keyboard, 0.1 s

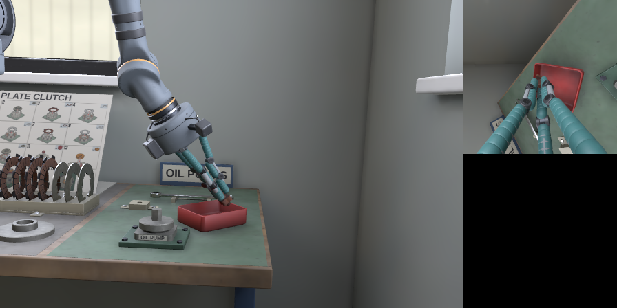R -18 199 908, 54 80 25, 0 30 -95, 9. Base. Camera 1129, 0 13 99, 100 -4 0

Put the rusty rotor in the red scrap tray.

> a2 f10 x9
